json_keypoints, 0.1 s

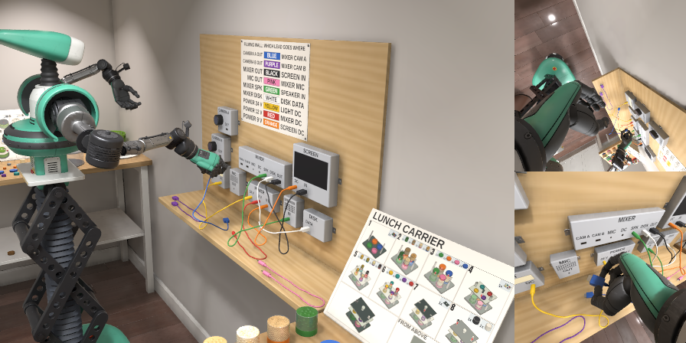R 484 -327 200, 37 38 -85, 75 -67 3, 8, tips 18 31 107, 19 62 109, 6 45 62, -10 43 56, -22 42 51. L 406 253 407, 35 -91 -21, -10 -25 96, 20, tips 15 -29 124, 21 -64 125, 4 -65 125, -12 -65 122, -28 -67 109. Base. Camera -345 -1966 737, 51 82 -28, 85 -52 1
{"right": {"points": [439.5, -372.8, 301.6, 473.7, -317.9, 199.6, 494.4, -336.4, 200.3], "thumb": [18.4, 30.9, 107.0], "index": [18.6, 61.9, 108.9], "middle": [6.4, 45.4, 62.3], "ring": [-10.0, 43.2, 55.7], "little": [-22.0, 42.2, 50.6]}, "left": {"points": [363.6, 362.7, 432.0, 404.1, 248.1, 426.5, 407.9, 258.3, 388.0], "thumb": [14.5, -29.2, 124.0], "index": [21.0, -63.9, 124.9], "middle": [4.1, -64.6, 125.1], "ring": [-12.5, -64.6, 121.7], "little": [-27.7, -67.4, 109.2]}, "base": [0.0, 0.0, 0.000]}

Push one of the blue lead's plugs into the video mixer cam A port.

{"right": {"points": [436.4, -344.2, 321.9, 481.5, -298.6, 220.0, 494.0, -314.2, 220.5], "thumb": [20.5, 55.7, 91.9], "index": [22.7, 37.9, 91.6], "middle": [6.4, 44.7, 62.3], "ring": [-9.8, 43.6, 55.6], "little": [-21.6, 42.0, 50.9]}, "left": {"points": [363.8, 363.0, 432.5, 404.2, 248.4, 427.1, 408.1, 258.6, 388.4], "thumb": [14.6, -29.0, 124.0], "index": [21.0, -64.0, 124.9], "little": [-27.6, -67.2, 109.2]}, "base": [0.0, -0.1, 0.000]}
